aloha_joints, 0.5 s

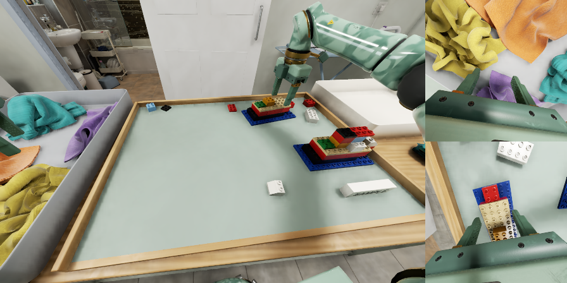R joints 119 47 -94 65 -126 123 65, 628 -388 86, 0 0 -100, -100 -2 0, 69. L joints 121 58 -87 87 146 -133 13, 560 376 116, 0 0 -100, 91 41 0, 69. Torso joints 180. Base. Head -14 46. Camera 219 -20 352, 67 -17 -72, -25 -97 0
[2.107, 1.008, -1.526, 1.516, 2.545, -2.322, 0.230, 0.62, 2.086, 0.818, -1.646, 1.134, -2.205, 2.139, 1.131, 0.62, 0.180, 0.000, 0.000, 0.000, -0.250, 0.805]

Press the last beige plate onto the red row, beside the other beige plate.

[2.106, 1.008, -1.526, 1.516, 2.544, -2.321, 0.229, 0.62, 2.080, 0.818, -1.644, 1.134, -2.204, 2.134, 1.134, 0.34, 0.180, 0.000, 0.000, 0.000, -0.250, 0.805]
